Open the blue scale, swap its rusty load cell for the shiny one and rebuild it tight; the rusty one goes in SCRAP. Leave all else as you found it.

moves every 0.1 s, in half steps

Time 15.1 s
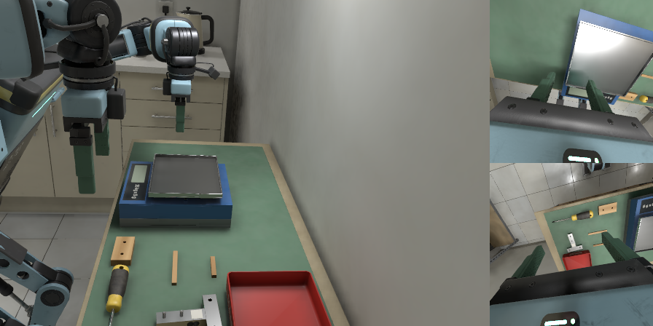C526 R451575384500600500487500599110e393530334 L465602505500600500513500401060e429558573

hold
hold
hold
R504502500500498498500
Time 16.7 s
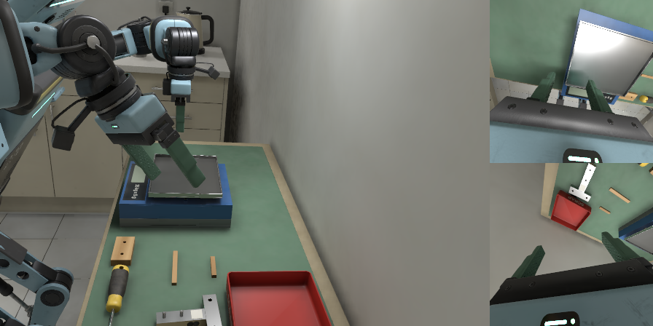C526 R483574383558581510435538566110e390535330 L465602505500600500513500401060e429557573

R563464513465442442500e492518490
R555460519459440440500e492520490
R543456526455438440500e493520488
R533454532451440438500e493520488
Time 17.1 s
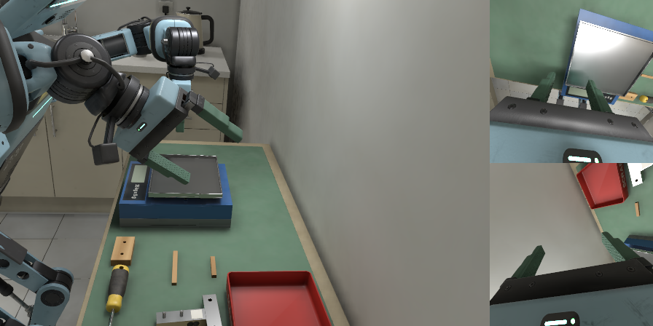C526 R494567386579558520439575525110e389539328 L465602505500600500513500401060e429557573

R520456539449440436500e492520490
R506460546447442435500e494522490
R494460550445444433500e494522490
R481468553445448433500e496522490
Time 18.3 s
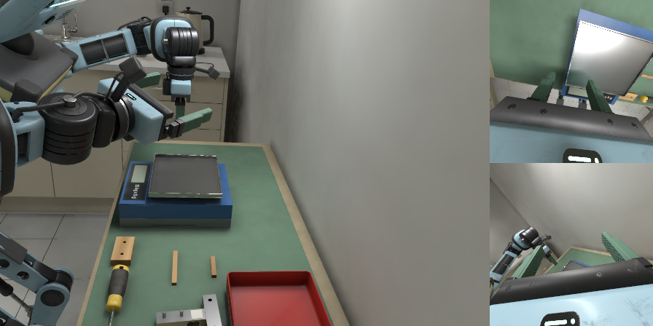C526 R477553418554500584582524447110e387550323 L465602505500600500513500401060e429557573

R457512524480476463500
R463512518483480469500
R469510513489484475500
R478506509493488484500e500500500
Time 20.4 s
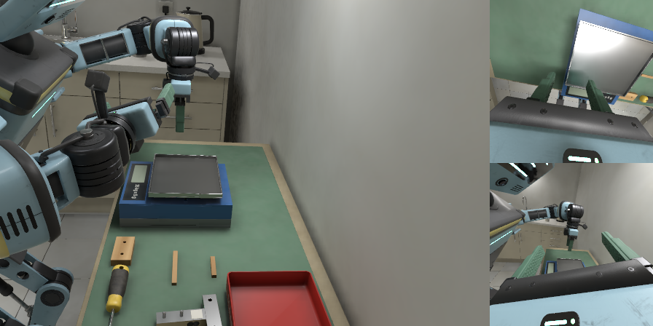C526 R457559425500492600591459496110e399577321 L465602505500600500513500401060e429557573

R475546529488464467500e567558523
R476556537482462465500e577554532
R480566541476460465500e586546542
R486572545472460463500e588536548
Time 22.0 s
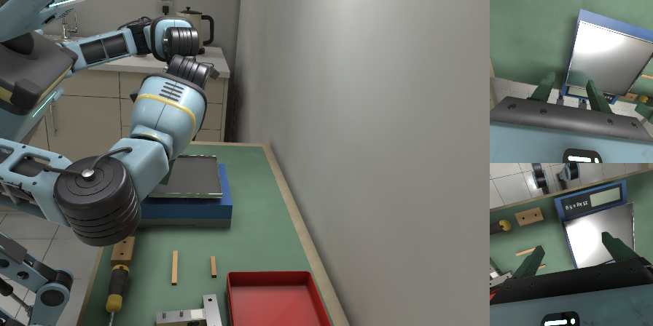C526 R466604452481597518491480598110e457576372 L465602505500600500513500401060e429557572

R530494507473496473500
R524492505479498479500
R518494503485500483500
R512496501492500490500
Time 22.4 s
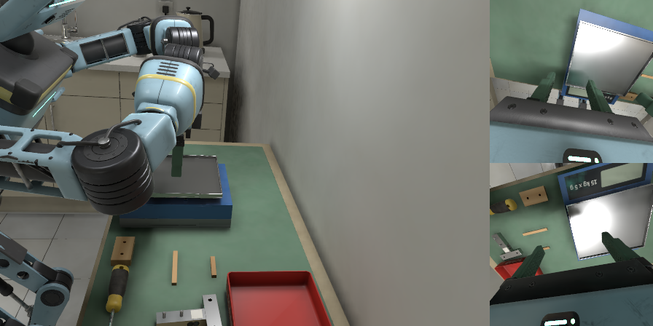C526 R472602454498600501488498599110e459570380 L465602505500600500513500401060e429557572

R506498500496500496500
hold
R500500500
hold
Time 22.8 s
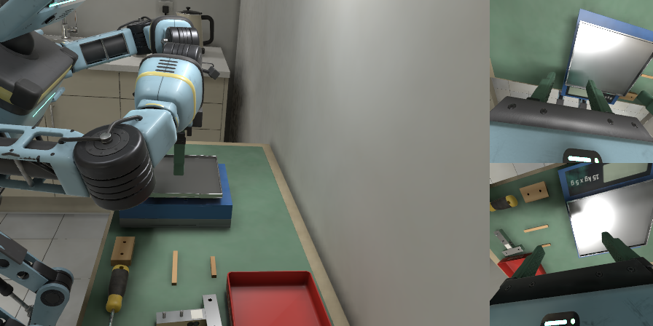C526 R472602454500600500488500599110e460569381 L465602505500600500513500401060e429557572

R500500500500500500461 L500500500500500500486
R502520502 L502520502
R506550504502500500460e498508492 L506552504500500500479
R508570504502500500460e498518490 L508572504
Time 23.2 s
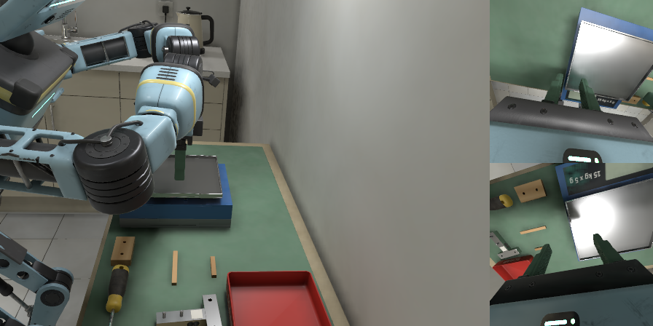C526 R473609454500600500488500599073e459570380 L466609506500600500513500401032e429560573

R508572504500500498460e500526496 L510576504500502498494
R506564504500498500460 L508566504
R504544502500498500471 L504548502500500500496
R502530500 L502534500
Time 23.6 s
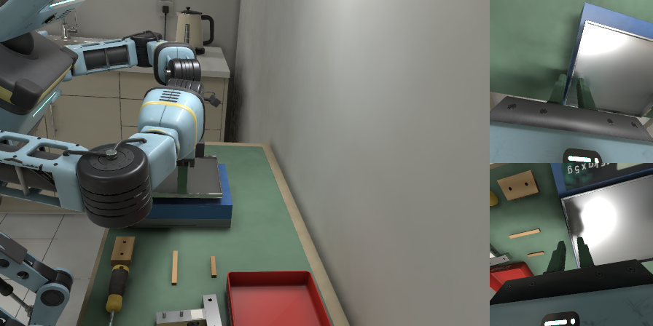C526 R474621455500600500487500599022e460576379 L467622506500600500512500401022e430566574

R500526500 L500528500
R500520500 L500520502
hold
L500500500
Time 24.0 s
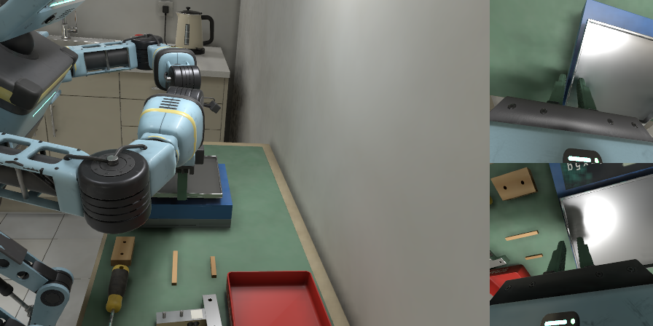C526 R474624455500600500487500599022e459578379 L467625507500600500513500401022e430569574

R500500500500502500478 L500500500500500500478
hold
L500500500
hold
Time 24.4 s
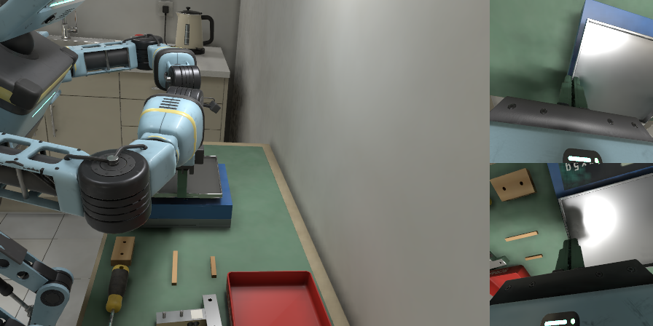C526 R474624455500600500487500599003e460578379 L467625506500600500513500401003e430569574

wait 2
R500484498 L500484502
R502468498 L502470502
R514456499 L512456503
R530456501 L528456505
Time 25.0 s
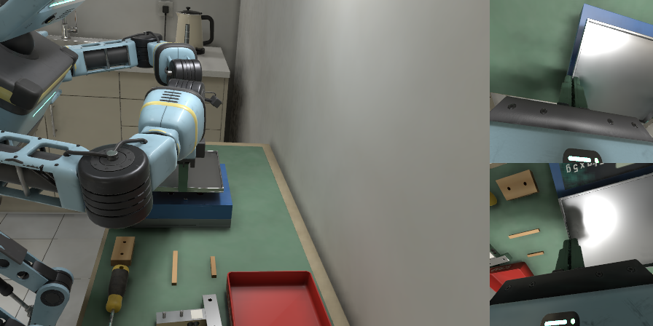C526 R475619455500600500487500599003e460575380 L468620506500600500513500401003e430566574

R560468505 L560470509e513482479
R586486510 L586486512e520490467
R598496513 L598496513
R602496513502500498500 L600496513
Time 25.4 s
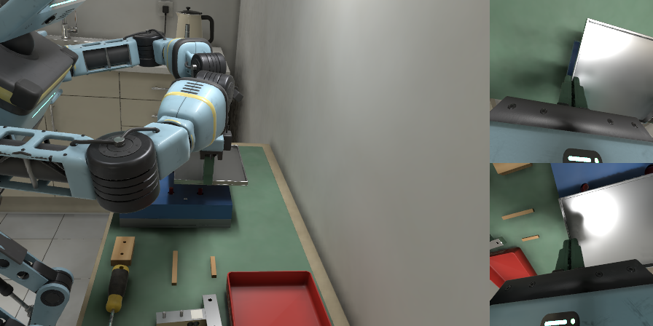C526 R491615457499600500487500599003e461573387 L484616509499600500512500401003e434565567

R602496513 L602496513
R600494513 L600496511
R590496510 L590498510
R582498512 L582498510
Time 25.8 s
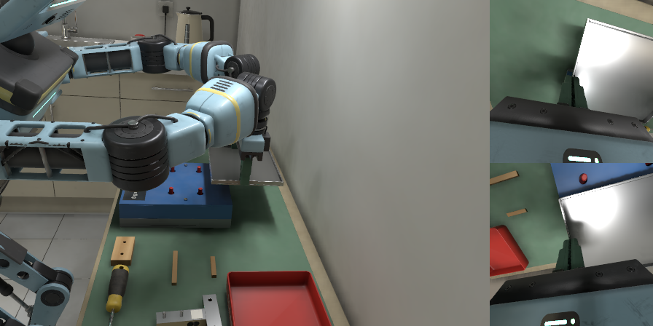C526 R511615460499600500487500599003e463571401 L505616511499600500512500401003e441566553

R572506509 L570506507
R558522509 L556524505
R540544506 L540544504
R520560505 L520560501
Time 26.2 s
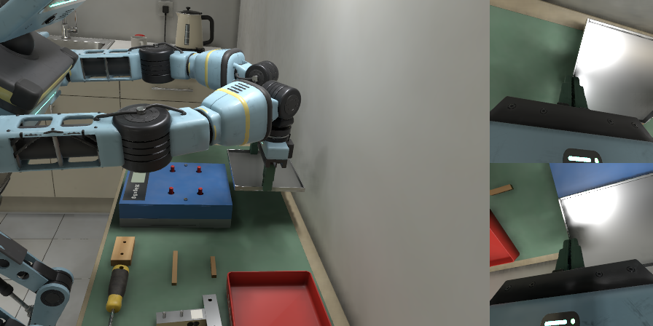C526 R524620461500600500487500599003e462572415 L517621513500600500513500401003e444569539

R506570502 L508572500
R500574502 L502576498
R500568502 L500568500
R500554502 L500554500
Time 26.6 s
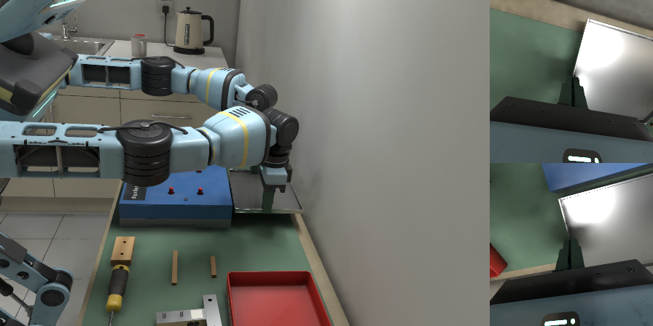C526 R524636461500600500487500599003e461580416 L518637513500600501512501401003e445578538

R500540502 L500540498
R500528502 L500528498
R500518502 L500518498
hold
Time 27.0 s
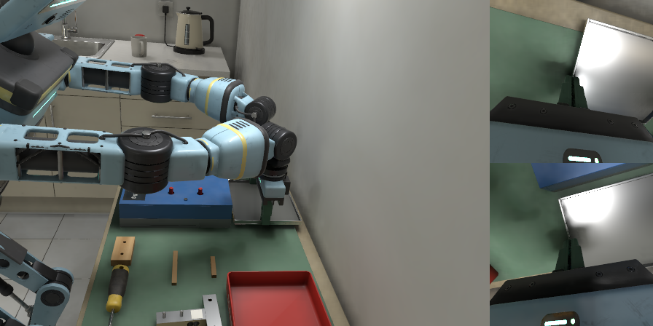C526 R525643461500600500487500599003e461584417 L518644513500600501512501401003e445581537

L498500498
R500498500
hold
R500498500500500500519 L500500498498500500519
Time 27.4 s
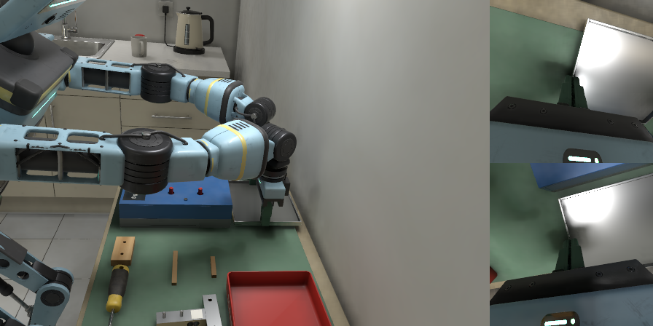C526 R524643461500600500487500599003e461584417 L518644513500600501513501401003e445582537

hold
L500500500500500500500
hold
R500490500 L500488500
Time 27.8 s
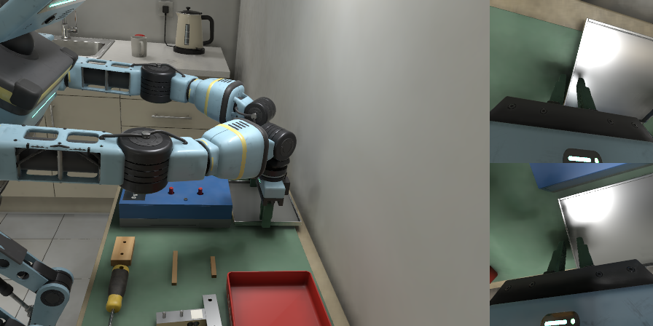C526 R524643462500600500487500599022e461584417 L518644513500600500513500401022e445582537

R500464500 L500462500
R500434500 L498436500
R498412498 L498416500
R492408494 L494408498
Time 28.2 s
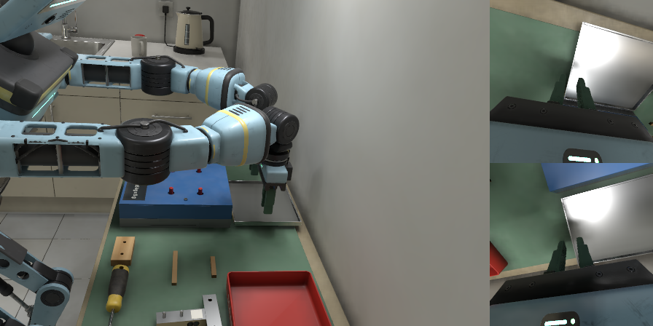C526 R525633462501600500487500599022e462577416 L518635513500600500513500401022e445575538

R483420483500506500500 L484410491498496500500
R469442469500516502504 L469420483492484500506
R454468452500528502500 L453436470482464501500
R443488441500538502503 L442448461474452501509e478478579
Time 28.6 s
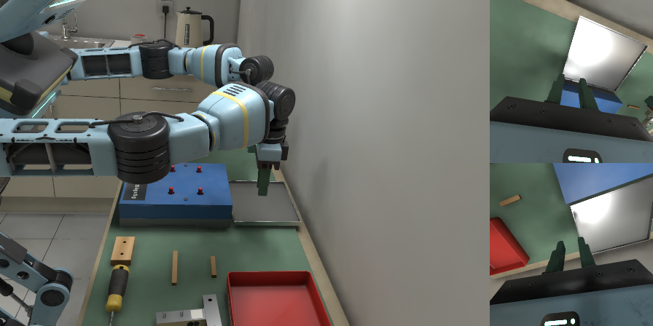C526 R518618455500600500499500600026e463572402 L512615509501600494526494404028e442567547

R435500433500544500500 L432454455472446505500
R429504429500546500500 L422454450470442509506
R425506424502546502500 L420452448467442510500
R425508424502546504506e467506398 L420452448467442514505
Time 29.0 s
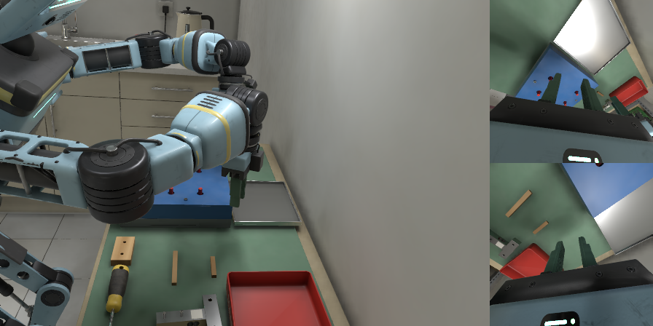C526 R504618440501600500531499595029e459575377 L496605499504596474563477425039e436564563

R425508424500546502500 L420454446465444518500
R425508424500546502500 L420454446465446520505
R425510424500546502500 L420456448467446522500
R427506425500548502505 L420450448467448526506
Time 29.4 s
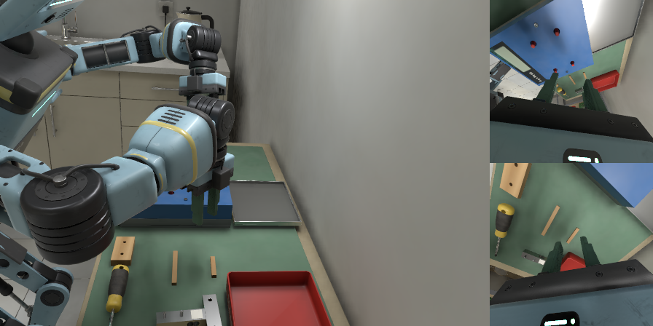C526 R490619426501600501558499581035e449576357 L481596489506589456587473459049e430563573

R427506426500546502500 L420452448465450528500
R425508426500546502503 L420452448465452530505e475490531
R425508424500546502500 L420452450464454534500e477486525
R427506425500546502503 L430456457468462533500e481488519
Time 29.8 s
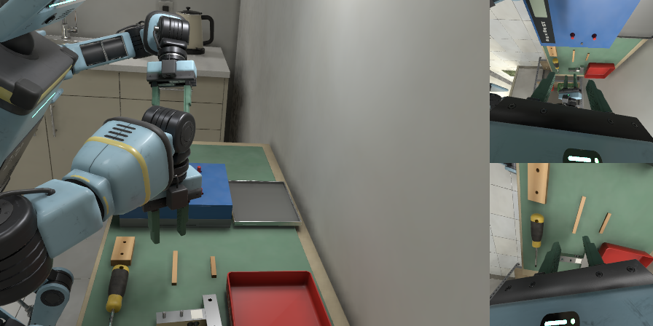C526 R474620410501600500582499557043e435577340 L464585478509577437599487499060e425561579

R427506426500546502500 L461474474481480519500
R429510429500546502500 L488494491
R441518439500542502500
R454532452500534502500 L502500500500500500500
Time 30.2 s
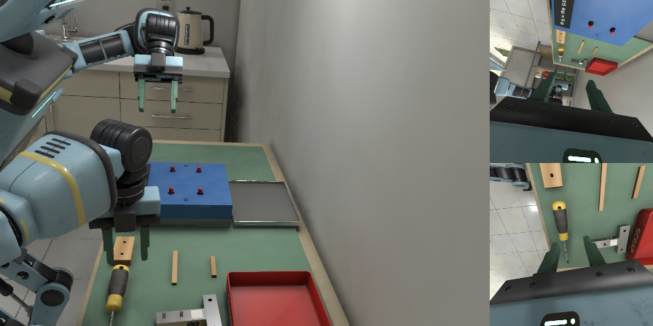C526 R457623392501600500597499522046e416577327 L457581473509571430599500513060e424560581

R471546471500518502500
R485548485500504500503
R494530494500500500500
R500510498
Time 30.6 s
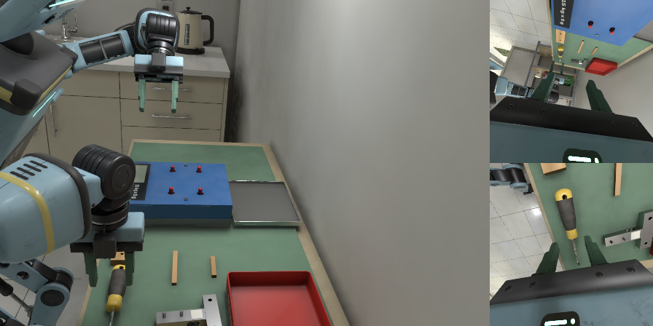C526 R453631388500600500599500514049e409578324 L457581473510571430599500513060e424560581

hold
hold
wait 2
R500528502500502500500
R502554504500504500500
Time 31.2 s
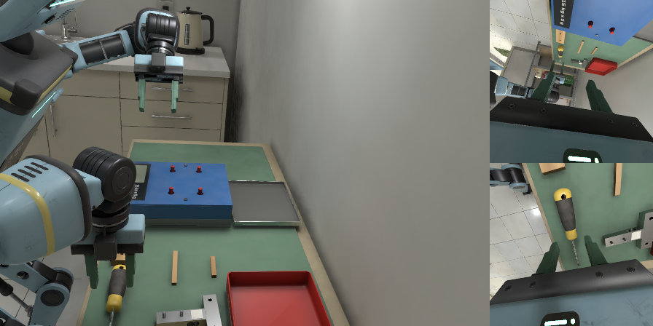C526 R453633388500600500599500514049e409579324 L457581473510571430599500513060e424560581

R502554504
R502540502
R500534502
R500530500
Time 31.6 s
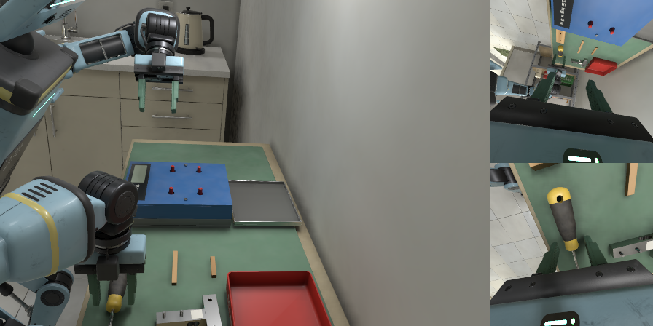C526 R453642389500600500599500513049e410581325 L457581473510571430599500513060e424560581

R500518500
hold
hold
R500500500500500500460
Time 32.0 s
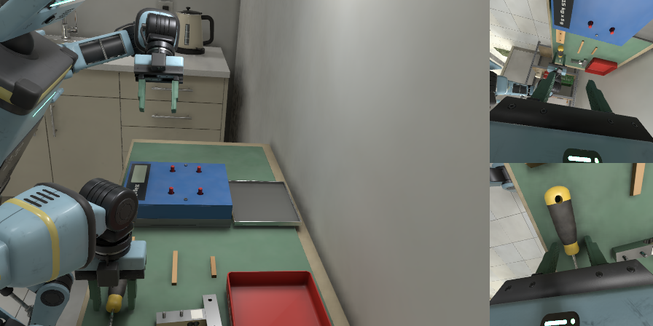C526 R453646389500600500599500513049e410582325 L457581473510571430599500513060e424560581

R500500500500500500460
R500500500500500500460
R500500500500500500471
hold
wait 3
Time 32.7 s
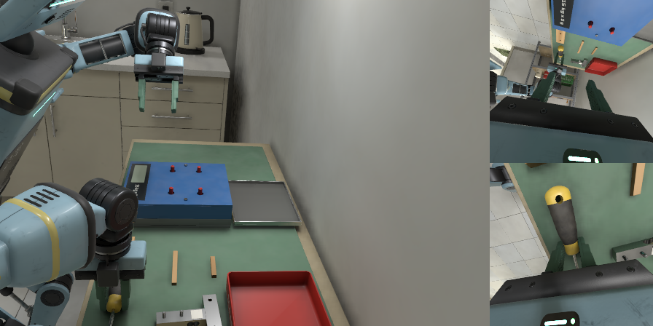C526 R453646389500600500599500513026e410582325 L457581473510571430599500513060e424560581

R500476502
R500450506
R503440522506500502500e512482503
R504442542514500503500
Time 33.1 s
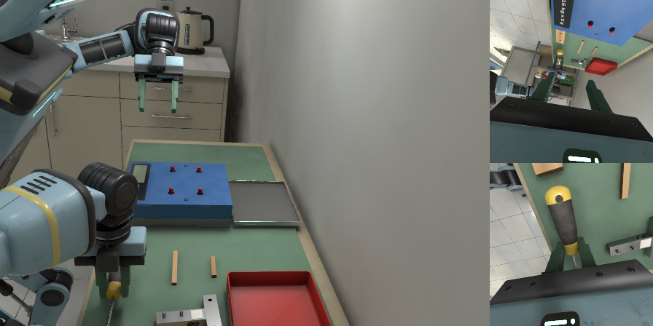C526 R454637391500600502599500513026e411580325 L457581473510571430599500513060e424560581

R509444566524500503500
R510448587532500506500
R512450595534498506500
R511450597534498504500
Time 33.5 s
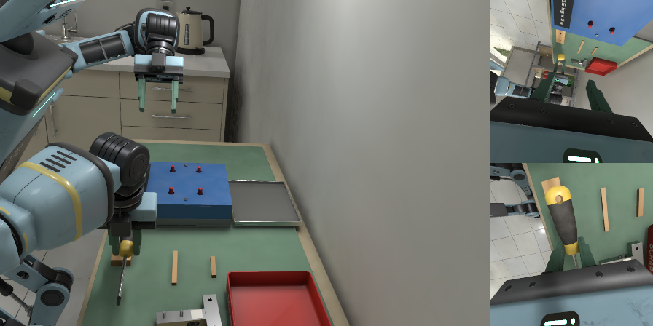C526 R456626408496597522599501513026e419579329 L457581473510571430599500513060e424560581

R511450597534500504500
R512450595534500504500e541496526
R512448595534500504500e541494528
R511446597534500504500
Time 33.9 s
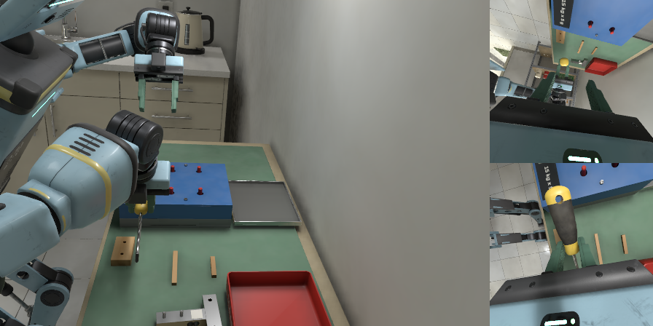C526 R458617426494590543599500513026e428578335 L457581473510571430599500513060e424560581

R512448595534498504500
R510452593534498504500
R506460584526500503500
R501474570514500503500
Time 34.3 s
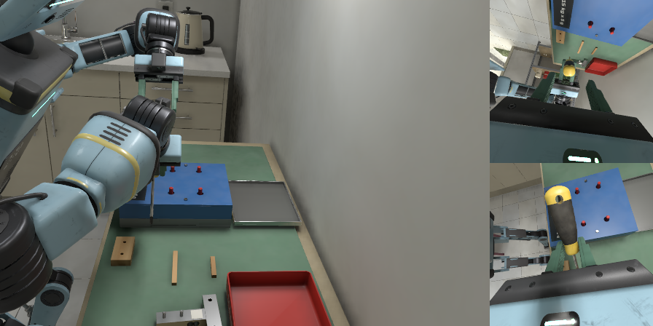C526 R460606447491577563599500514026e438580343 L457581473510571430599500513060e424560581

R498486540506500500500e523494523
R499496514
hold
R500500498
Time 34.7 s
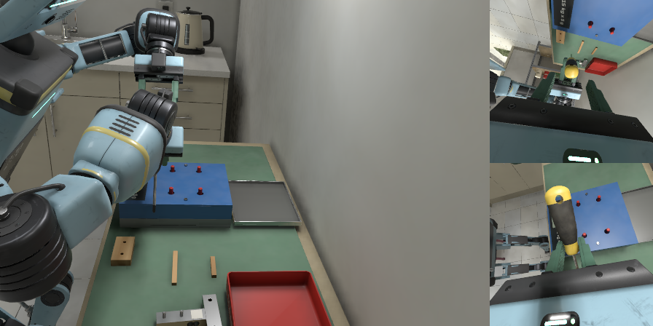C526 R460603454490574566599500514026e441579346 L457581473510571430599500513060e424560581

L500504496500500500495
L503522480
L506538462500498500497
L506544454
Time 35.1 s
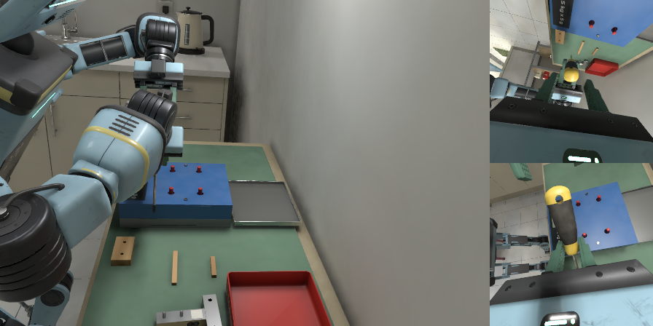C526 R460603454490574566599500514026e441579346 L458585469510571430599500514052e426562578

L506542458
L506540462
L506538464
L506534464
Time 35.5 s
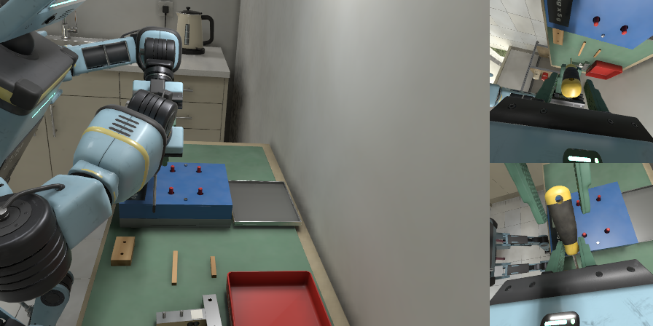C526 R460603454490574566599500514026e441579346 L459593461510571430599500514052e431564572

L504532468
L503520480
hold
hold
